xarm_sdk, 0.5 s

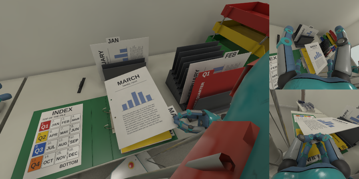R 144 -248 867, 75 65 -14, 49 -69 -53, 1, tips 0 -7 122, 7 0 122, 0 8 122, -7 0 123. L 450 90 1075, 31 -93 -18, 6 -17 98, 126, tips 0 73 123, 73 0 123, 0 -73 123, -73 0 123. Base. Head -40 52. Camera 133 -48 1215, 47 -40 -79, -64 -77 0
right.set_servo_cartesian([144.2, -248.0, 867.0, -104.9, -56.5, -36.5])
right.set_gripper_position(8)
right.move_thumb(0.0, -6.9, 122.3)
right.move_index(6.9, 0.0, 122.5)
right.move_middle(0.0, 7.7, 122.3)
right.move_ring(-6.6, 0.0, 122.6)
left.set_servo_cartesian([449.7, 90.3, 1074.7, 100.5, 0.2, 18.2])
left.set_gripper_position(850)
left.move_thumb(0.0, 72.7, 123.1)
left.move_index(72.8, 0.0, 123.1)
left.move_middle(0.0, -72.8, 123.1)
left.move_ring(-72.8, 0.0, 123.1)
base.move(0.0, 0.0, 0.0)
head.move(-40.0, 51.9)

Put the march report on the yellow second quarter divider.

right.set_servo_cartesian([139.5, -254.2, 820.3, -100.4, -52.6, -42.2])
right.set_gripper_position(0)
right.move_thumb(0.0, 21.4, 99.0)
right.move_index(-32.0, 0.0, 77.5)
right.move_middle(0.0, -30.3, 84.3)
right.move_ring(32.1, 0.0, 80.8)
left.set_servo_cartesian([449.8, 90.1, 1074.7, 100.5, 0.2, 18.2])
